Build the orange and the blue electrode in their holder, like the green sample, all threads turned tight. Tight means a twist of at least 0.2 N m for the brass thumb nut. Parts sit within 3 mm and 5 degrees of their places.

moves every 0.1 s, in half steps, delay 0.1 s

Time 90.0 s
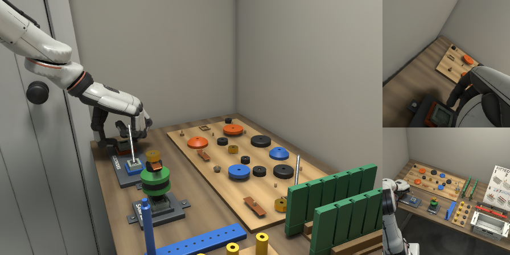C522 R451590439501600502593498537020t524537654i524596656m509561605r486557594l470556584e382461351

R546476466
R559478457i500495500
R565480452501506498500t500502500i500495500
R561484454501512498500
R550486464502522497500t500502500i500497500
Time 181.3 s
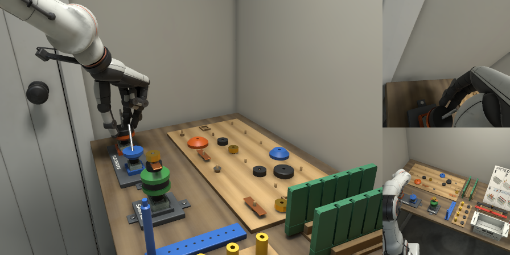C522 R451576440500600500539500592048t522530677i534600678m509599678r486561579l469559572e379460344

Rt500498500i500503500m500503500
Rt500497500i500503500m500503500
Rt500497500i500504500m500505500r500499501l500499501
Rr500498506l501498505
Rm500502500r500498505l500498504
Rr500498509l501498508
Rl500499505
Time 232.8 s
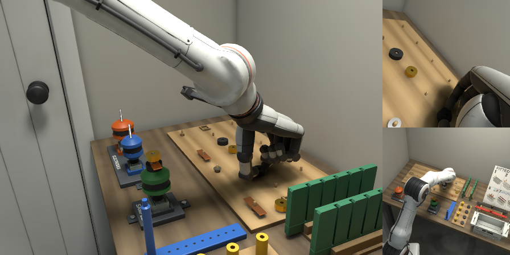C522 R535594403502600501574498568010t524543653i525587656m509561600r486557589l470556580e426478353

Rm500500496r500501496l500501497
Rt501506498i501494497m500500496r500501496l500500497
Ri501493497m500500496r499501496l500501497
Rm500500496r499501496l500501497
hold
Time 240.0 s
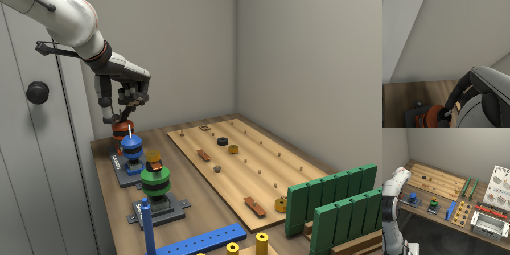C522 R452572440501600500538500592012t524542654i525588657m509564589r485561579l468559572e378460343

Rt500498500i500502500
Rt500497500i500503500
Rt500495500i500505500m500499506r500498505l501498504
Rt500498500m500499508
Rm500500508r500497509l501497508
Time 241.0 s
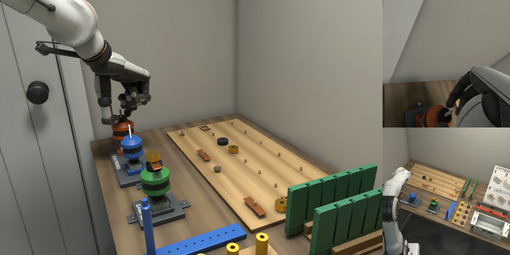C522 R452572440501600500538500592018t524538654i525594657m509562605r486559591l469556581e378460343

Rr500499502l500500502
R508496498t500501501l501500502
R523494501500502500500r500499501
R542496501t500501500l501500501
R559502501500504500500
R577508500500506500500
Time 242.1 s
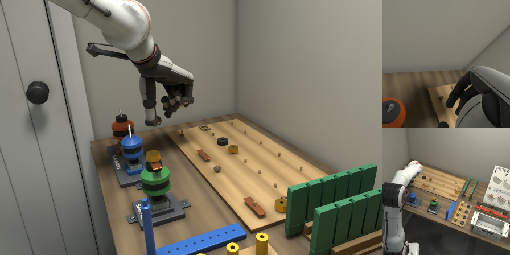C522 R481576442500600500544500590017t524540655i525594657m509562605r486557593l470556584e397464355

R594514502502508497500
R592514503502508497500
R584514503502506497500
R573512502502506497500
R561508502
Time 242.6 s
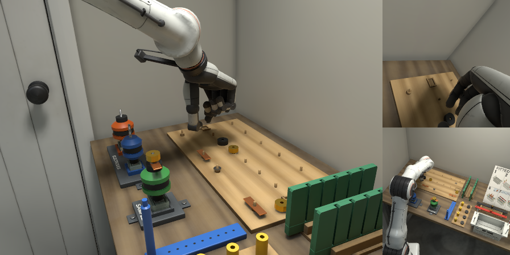C522 R507581443500600501550499587017t524540655i525594657m509562605r486557593l470556585e414473363

R549508501502504497500
R536512500
R523516501499502497500
R512512500
hold
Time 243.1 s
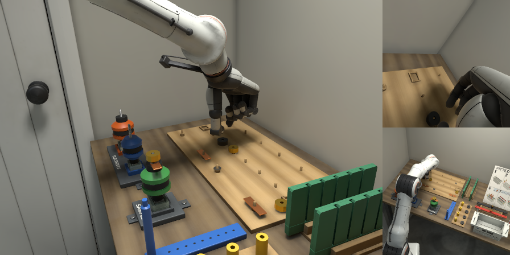C522 R519585443500600501552499585017t524540655i525594657m509562605r486557593l470556585e423479365

hold
hold
hold
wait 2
R497496501
hold
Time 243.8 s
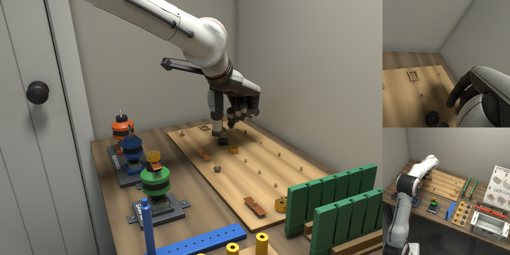C522 R520585444501600501552498585017t524540655i525594657m509562605r486557593l470556585e423479366

hold
hold
R492512502
R485526505
R487532506502500501500
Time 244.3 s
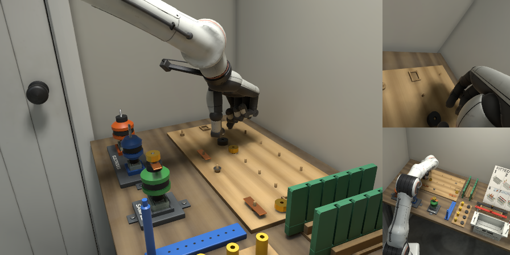C522 R519587444501600501552499585017t524540655i525594657m509562605r486557593l470556585e423479366

R493528503
R496524499
R497518498
R498508499
hold
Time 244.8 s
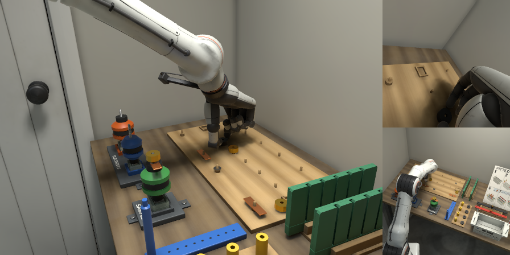C522 R517594445501600502552498585017t524540655i525594657m509562605r486557593l470556585e425481367

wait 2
Rt500504500i500495500
R501498498
Ri500495500
Rt500502500i501494500
Rt500498499i500499499
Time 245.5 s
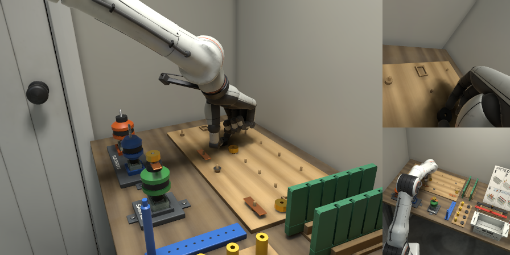C522 R518594445501600502552498585012t525543655i525590657m509562605r486557593l470556585e425481367

Rt500500499i500498498m500500499r500500499l500500499
R498498499t500504498i500496497m500499495r500500496l500500496
Rt501505498l501500496
Rm500500495r500500496l501501496
Rt501506499i501495499m500500495r500500496l501501496
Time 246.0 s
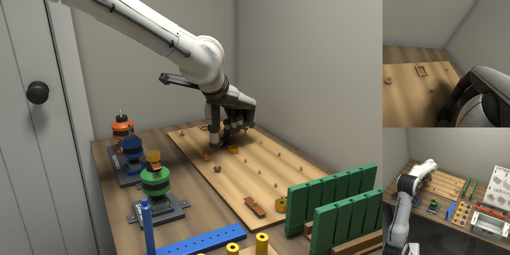C522 R518594445501600502552498585010t524543654i525587656m509561601r486557590l470556581e425481367

Rr500501496
Rm500500496r500501496l500501497
Ri501494498m500500496r500501496l500501497
Rt500506498m500500496r500501496l500501497
Rm500501496r500501496l500501497
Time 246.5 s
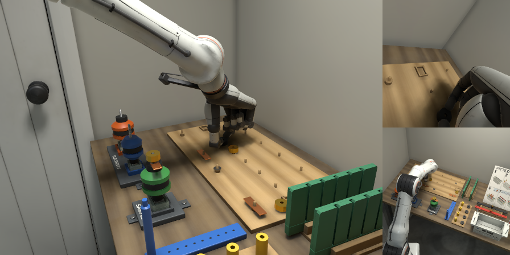C522 R518594445501600502552498585009t525543654i525587656m509561594r486558584l469558576e425481367

hold
Rt501506498m500502498r499502498l500501498
hold
hold
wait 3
R499492497
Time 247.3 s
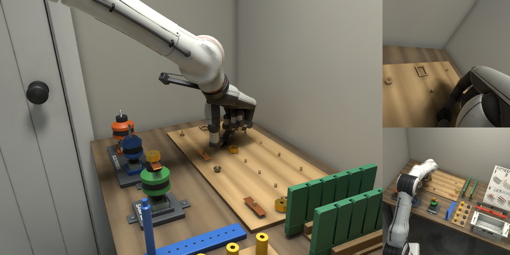C522 R518594445501600502552498585010t524543654i525587656m509564589r486560580l469559572e425481367

R499482497
R498470499
R497462498
R483454489500508500500
R467450478500518500500
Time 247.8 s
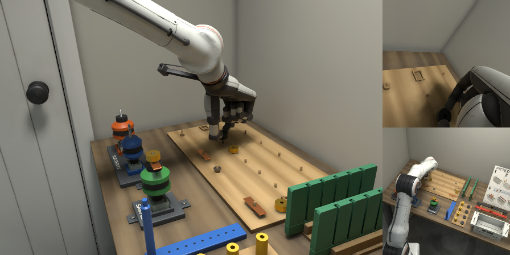C522 R517587444501600502553498585010t525543655i525586656m509564589r486560580l469559572e423479366

R451454468500526500500
R441462462500532500500
R440470463500534500500
R444474466499532502500
R445476467498530503500
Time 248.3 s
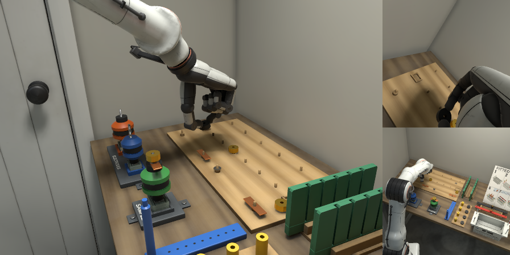C522 R504577436502600503574497567010t525543655i525586656m509564589r486560580l469559572e406468358

R448474466496530502500
R447474468497530501500
R445474467499532502500
R443472463499532502500
R441472462496534502500
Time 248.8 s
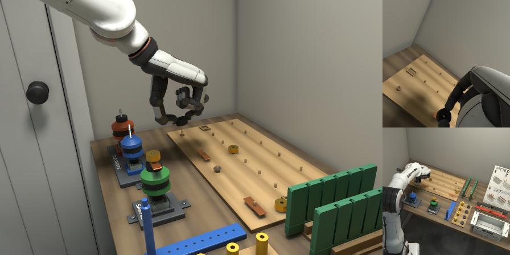C522 R491571428502600503589497545010t525543655i525586656m509564589r486560580l469559572e389462350

R438470459496536502500
R438470459497536501500
R438470459499538502500i500496499r500501499
R440472461498536503500
R441472462498534503500
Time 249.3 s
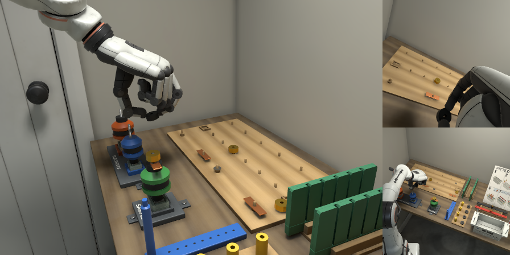C522 R473562416503600503600497509010t525543655i525587656m509564589r486561579l469559572e373460338

R450478467498530503500t502508497i501494498
R456482472498526503500
R470496480495516504500
R480508487
R490510493498500503500
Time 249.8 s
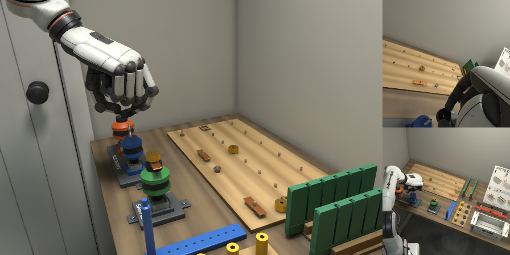C522 R462558408503600501599497486010t525544655i525586657m509564589r486561579l469559572e367461329

hold
hold
hold
R505506508501500510500
R508512517503500521500
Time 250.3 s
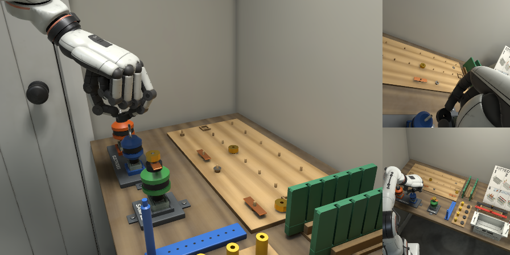C522 R461559408501600501599499487010t525544655i525586657m509564589r486561579l469559572e367461329

R510516518502500525500
R508514513503500521500
R505512508501500513500
R501508503
R500504500
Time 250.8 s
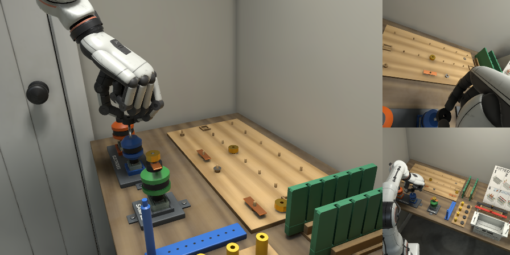C522 R462563412483599502598517487010t525544655i525587657m509564589r486561579l469559572e373460337

hold
hold
R498500499
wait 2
R501502498
R501504498
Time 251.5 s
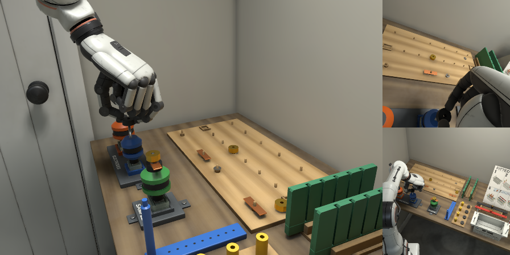C522 R462563412484599502598516487010t525544655i525587657m509564589r486561579l469559572e373460338

R498506499
R498504499
R498504499
R501504498
R501504498t500505498i500496499
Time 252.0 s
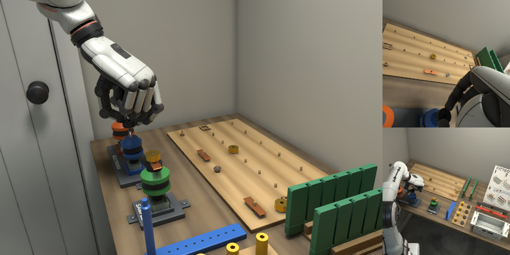C522 R462565412484599502598517487010t525544655i525586657m509564589r486561579l469559572e374460338

Rt500504498i500498499m500500501r500500502l501499502
Rm500500503r500499503l501499503
Rm500499504r500499503l501499503
Rr500499502l501499502
R498502499
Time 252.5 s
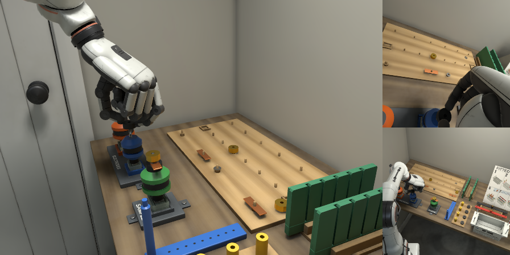C522 R462565412484599502598517487010t525544655i525587657m509563592r486560582l469558574e374460338

R498516499
R500530500
R500532500
R501524498
R499512497m500500501r500500501l500500501
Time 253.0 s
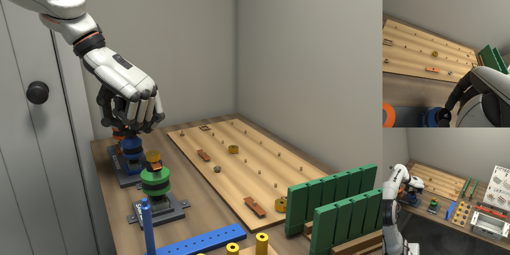C522 R462570412483599502598517487010t525544655i525587657m509563594r486559583l470558575e375460340

hold
Ri501497500
Rt501505498i501496499m500500499r500500499l501500499
Ri500497500
Rt500501500i500499500l500501500
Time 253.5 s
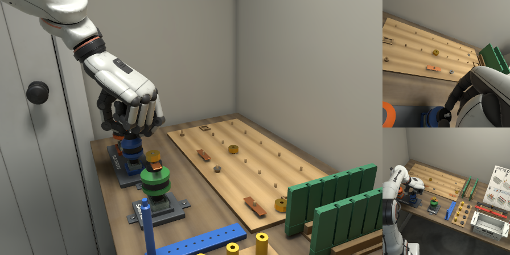C522 R462572412484599502598516487010t525543654i525587657m509563594r486559584l469558576e376460340

Rt500499500i500501500m500500501r500500501l500500501
Rt500498500i500502500
Rt500498500i500502500
Rt500497500i500503500
Rt499496500i499505500m500500502r500500501l500500501
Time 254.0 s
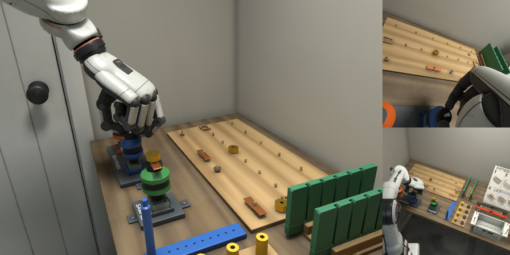C522 R462572412484599502598517487012t525542654i525588657m509563594r486559584l469557576e376460340

Rt500498500m500499506r500499503l501498503
Rm500499508r499501505l501498504
Rm500500507r499501505l501498504
Rr500500503l500500502
Rm500500502r500499502l500500503
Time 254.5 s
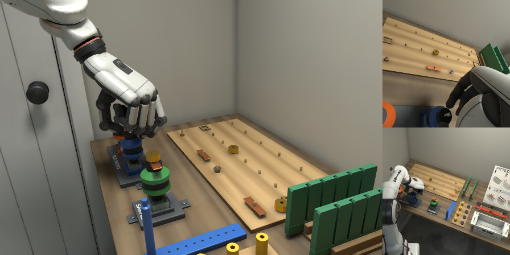C522 R462572412484599502598517487017t525539654i524593657m509562603r486560589l470555581e376460340

R500498500r500499502
R500490500m500500501r500499502l501500503
R501484498r500499502
R499486497
Rr500499501
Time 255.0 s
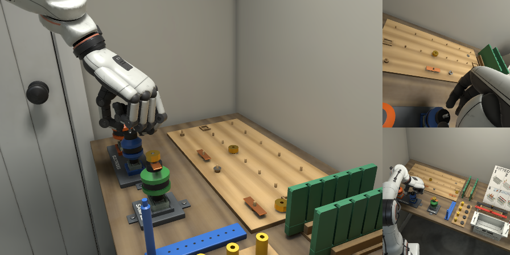C522 R462570412484599502598516487017t525539654i524594657m509562605r486558593l470555585e375460340

hold
R500500500
R500496500t500503500i501498499
R500480500t500505499i501495498m500500499r500500499l500500499
R503462499t500502500i500498500m500500501r500500501l500500499
R513450502501496498500t500504499i500495499m500500499r500500499
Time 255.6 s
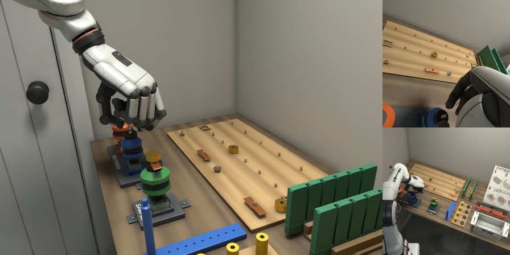C522 R462567412484599502598516487012t525542654i525590656m509562604r486557593l470555584e375460339

R530452505501492496500t501511496i502489495m500500496r500500496l501501497
R556486510501486491500t500499501i500501501m499500501r500501500l501500501
R576526516500482488500r500500502
R584552517499482487500l500500502
R582556518500482486500i499502500
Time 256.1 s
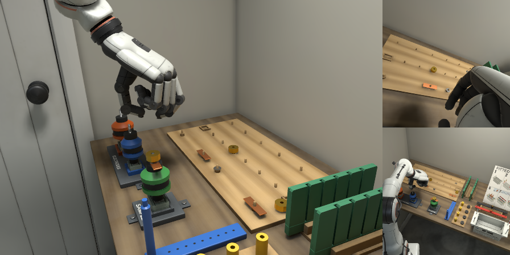C522 R476564415490599501599510498011t525543655i525590657m508561605r486557594l470555585e378460342

R577554517503484485500
R572552514503484485500
R564548511502486487500
R557542511500488488500
R547534509502488489500
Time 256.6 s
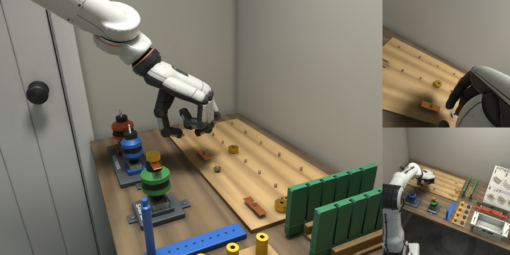C522 R496578419500600500599501513013t525542655i525591656m508562606r486557594l470556585e392463353

R534530506503492492500
R522526503502496494500
R513522502
R504512501
R500502500
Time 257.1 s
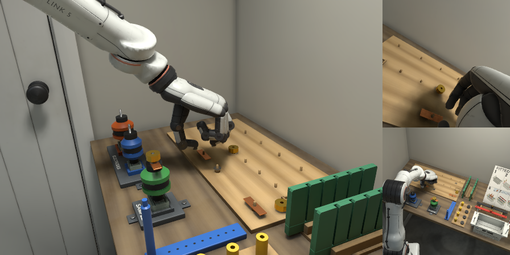C522 R504586421504600500598496519013t525542655i525591656m508562606r486557594l470556585e400466358

R498498499501500498500
hold
hold
R497506512
R494514527
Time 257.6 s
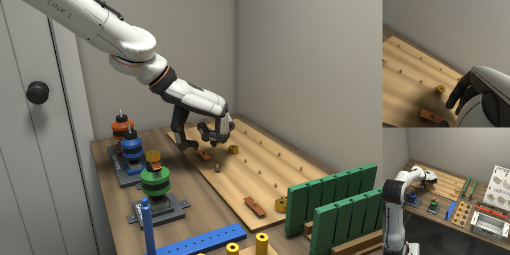C522 R504586421504600501598496519013t525542655i525591656m508562606r486557594l470556585e400466358

R492522531
R494524524
R496522514
R498516503501500498500
R498508499
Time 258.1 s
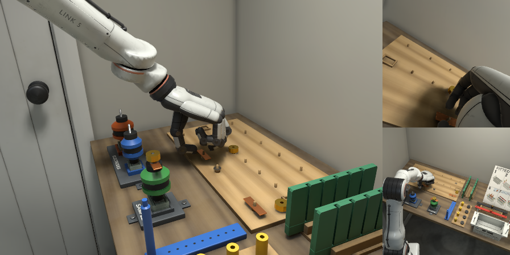C522 R503592427504600500598496519013t525542655i525591656m508562606r486557594l470556585e404468363

hold
hold
Rt499505500i500497500
Rt500507500i501495500
hold
Ri500495500
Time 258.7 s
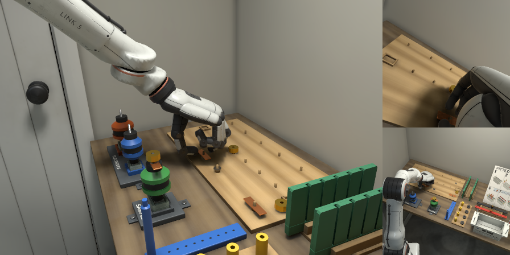C522 R503593428505600501598495519008t524546655i525589657m508561605r486557594l470556585e404468363

Ri500495500
Rt500502500i501495500
Rt500503500i501495500
Rt500504500i501495500
Rt500504500i500495500
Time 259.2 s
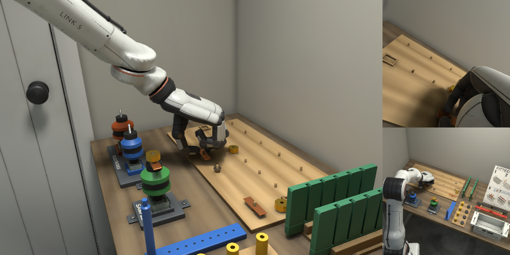C522 R503593428505600501598495519000t525550655i526582657m508561605r486557594l470556585e404468363

Rt500500498i500498498m500501500r500500499
Rt500502497i500496497m500500497r500500497l500500497
Rt500503497m501500495r500500496l501500496
Rt500505498i500495498r500500496l501501496
Rt500506498m500500495r500500496l501501496
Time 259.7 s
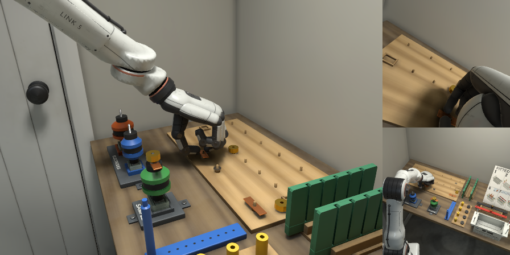C522 R503593428505600501598495519000t525551654i526580657m509562602r486557591l470556582e404468363

Ri501494497m500500495r500500496l501501497
Rm500500496r500501496l501501497
Rm500500496r500501496l500501497
Rm500500496r500501496l500501497
Rm500500496r499501496l500501497
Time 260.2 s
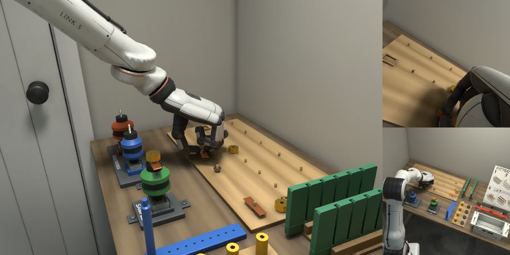C522 R503593428505600501598495519000t525551654i526580657m509562596r486557586l470557577e404468363

Rm500501496l500501497
Rr499502498
hold
Rm500501499r500502499
hold
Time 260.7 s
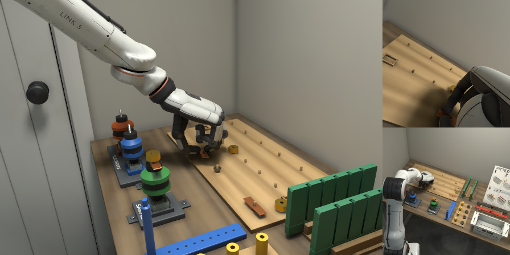C522 R503593428505600501598495519000t525551654i526580657m509563590r486559581l469559573e404468363

R498490499
R498482499
R499470497
R498460496
R488444492503498499500
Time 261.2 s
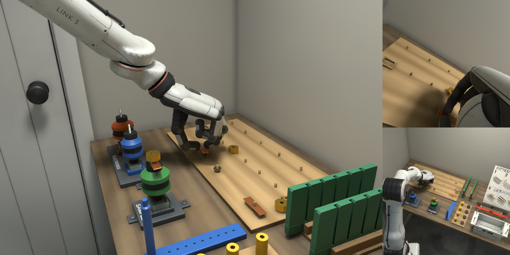C522 R503589427505600501598495519000t525551654i526580657m509564589r486560580l469559572e403468362

R474436488504496498500
R459426478506492499500
R447422472507488500500
R437416468508486498500
R435420467508486498500
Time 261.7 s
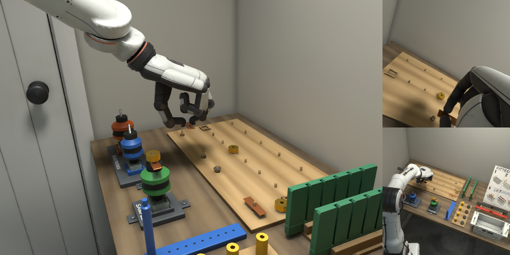C522 R493570423507600506596492525000t525551654i526580657m509564589r486560580l469559572e389462350

R429436463510488499500
R424456462510488499500
R426478463507488500500
R431494467504490501500
R440502471504492501500
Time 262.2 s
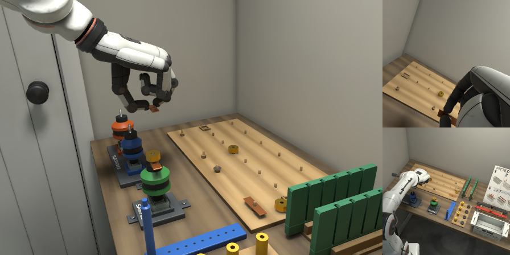C522 R474557414509598516593486535000t525551654i526580657m509564589r486560580l469559572e364461331

R450506477503494502500t500503499i501495497m500500501l500500501
R467512485m500500503r500500502l501499502
R481518492501498503500m500499504r500499503l501499503
hold
R498504499i501496498m500499503r500499502l501500502
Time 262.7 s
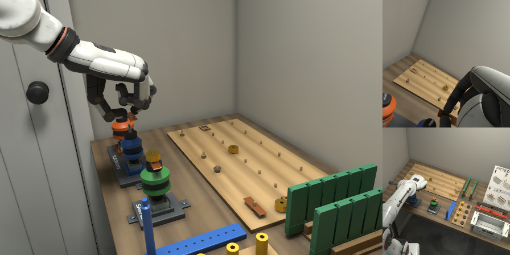C522 R464560409508598519591485538000t524551655i526580656m509563593r486560583l469558575e353464324

hold
hold
R493506510499492502500
R489514521501486503500
R489516524501484503500
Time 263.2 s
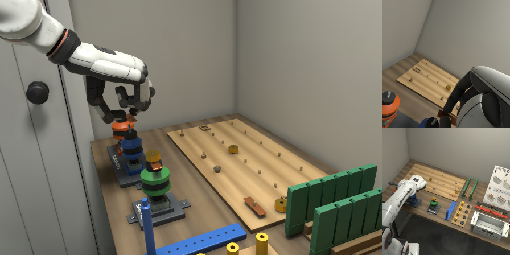C522 R463561411506598518590486542000t524551655i526580657m509562595r486559584l470558576e354464324

R490516520501486503500
R491512513502490504500
R495512508
hold
hold
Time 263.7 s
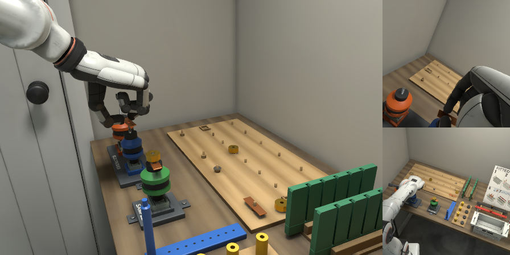C522 R461565415502598519586488550000t524551655i526580657m509562595r486559584l470558576e358463327

hold
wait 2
R500502500
R500504500
R500506500
R501506498
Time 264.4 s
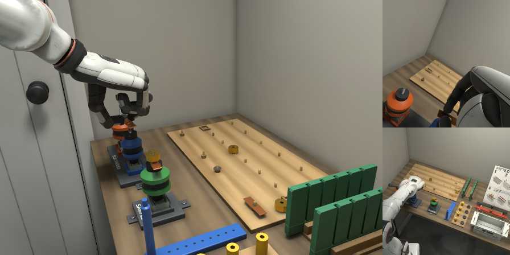C522 R461565415502598520586488549000t524551655i526580657m509562595r486559584l470558576e358462327

R499506497
R498506499
hold
hold
hold
